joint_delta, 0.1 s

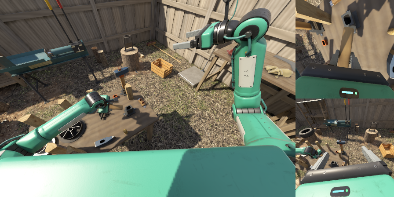R joints 50 36 -12 123 -108 82 3, 579 -173 595, 60 68 -41, 77 -64 6, 110. L joints 26 49 -45 119 -143 80 -41, 527 256 164, 38 -6 -92, -92 2 -38, 35. Torso joints 722. Base. Camera 129 -2 785, 60 -3 -80, -4 -100 0

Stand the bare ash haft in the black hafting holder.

R473504466473519504446500 L603431418487416617429465 B500500500
